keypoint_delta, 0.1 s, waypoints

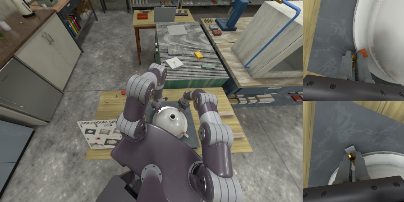R 277 866 409, 0 100 0, 53 0 -85, 13. L 45 867 401, 0 100 0, 27 0 -96, 13. Base. Head 34 60. Camera 943, 0 87 49, 100 0 0

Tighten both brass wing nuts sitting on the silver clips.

R501499500515500493483500509 L499500500487500511511501487 B500501500 E495499
